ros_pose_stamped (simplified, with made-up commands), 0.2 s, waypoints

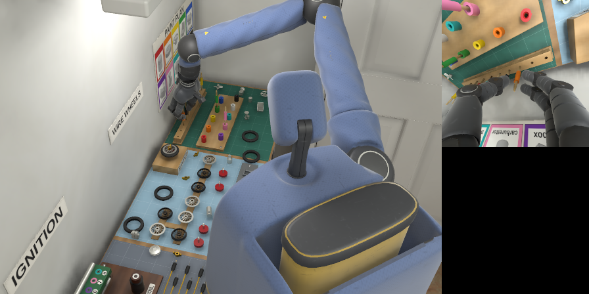R 852 -84 94, 33 -5 -94, -29 94 -15, 22, tips 0 -23 177, 15 22 178, -15 21 178. Base. Camera -552 519 1249, 66 -36 -66, -47 -88 1
pose: {position: {x: 0.8525, y: -0.0842, z: 0.0945}, orientation: {x: -0.158, y: 0.973, z: -0.052, w: 0.162}}
gripper: {position: 0.0220}
thumb: {thumb_x: 0.0000, thumb_y: -0.0230, thumb_z: 0.1770}
index: {index_x: 0.0152, index_y: 0.0216, index_z: 0.1779}
middle: {middle_x: -0.0152, middle_y: 0.0214, middle_z: 0.1777}
base: {forward: 0.0000, left: 0.0000, turn_left: 0.000}

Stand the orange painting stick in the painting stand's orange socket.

pose: {position: {x: 0.8520, y: -0.0845, z: 0.0778}, orientation: {x: -0.158, y: 0.972, z: -0.050, w: 0.165}}
thumb: {thumb_x: 0.0000, thumb_y: -0.0238, thumb_z: 0.1769}
index: {index_x: 0.0152, index_y: 0.0220, index_z: 0.1779}
middle: {middle_x: -0.0152, middle_y: 0.0215, middle_z: 0.1776}
